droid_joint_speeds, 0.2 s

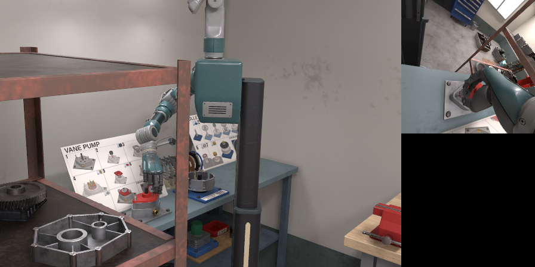R joints 49 50 -94 122 72 -46 -45, 262 -26 93, 1 -1 -100, -35 94 -1, 16, tips 13 30 124, 24 62 125, 7 59 125, -10 40 61, -21 39 55. Torso joints 899. Base. Camera 49 1605 706, 3 -97 -23, -100 -3 3

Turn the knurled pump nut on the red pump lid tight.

[-0.84, 0.29, 0.50, 0.42, -1.96, 0.21, 2.53, 1.00, 0.006, -0.001, -0.005, 0.000, 0.000, 0.000, 0.000, 0.000, 0.000, 0.000, 0.000, -0.008, -0.004, 0.000, -0.005, 0.000, 0.000, 0.000, 0.00]
